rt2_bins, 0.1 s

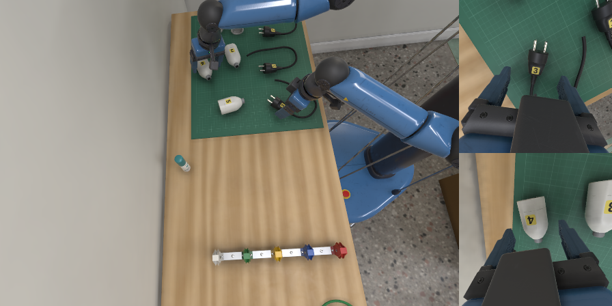R 665 -258 58, 23 -13 -96, -94 -29 -18, 78. L 411 -71 48, 29 -25 -92, -65 -76 0, 84. Base. Camera 572 339 752, 5 -35 -93, -99 9 -9

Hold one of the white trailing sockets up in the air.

0 130 127 121 128 128 128 60 130 126 122 128 128 128 98 128 128 128
